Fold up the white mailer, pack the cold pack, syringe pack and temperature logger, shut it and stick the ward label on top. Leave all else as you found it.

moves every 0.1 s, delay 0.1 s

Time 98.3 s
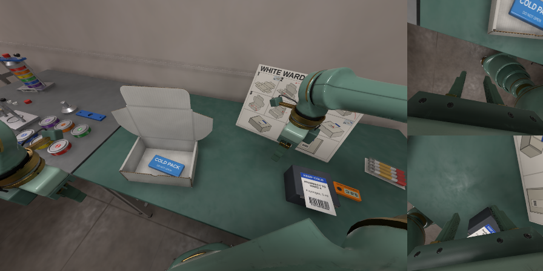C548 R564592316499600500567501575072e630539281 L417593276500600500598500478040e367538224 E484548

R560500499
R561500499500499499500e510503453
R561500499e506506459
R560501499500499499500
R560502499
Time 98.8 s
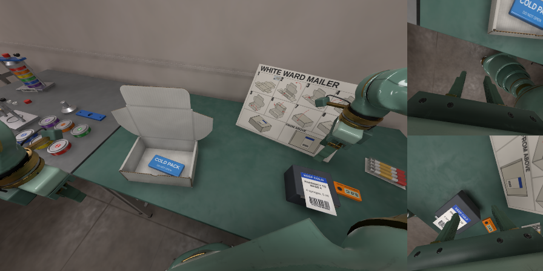C548 R597592316499600500565501576072e638540255 L417592276500600500598500478040e367538224 E484548

R560504498500499499500e500505477
R560507498e499508483
R560509499e499508490
R560508499500499499500e500505495
R560508499e500506499
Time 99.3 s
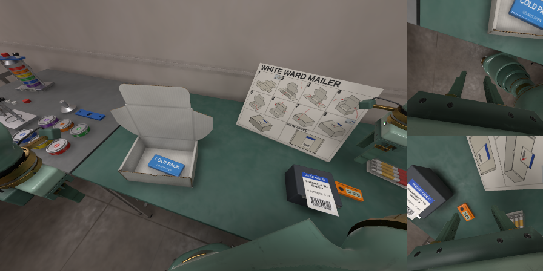C548 R630593316499600500564501577072e638541244 L417591275500600500598500478040e367537223 E484548

R560509498501499499500e500507504
R560510499
R560509500500499499500
R560509499
R556509498501499499500
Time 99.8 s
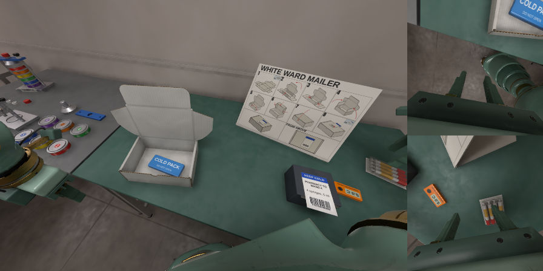C548 R662599317499600499562501578072e638544248 L417592276500600500598500478040e367538224 E484548

R535505499
R513501499
hold
hold
hold
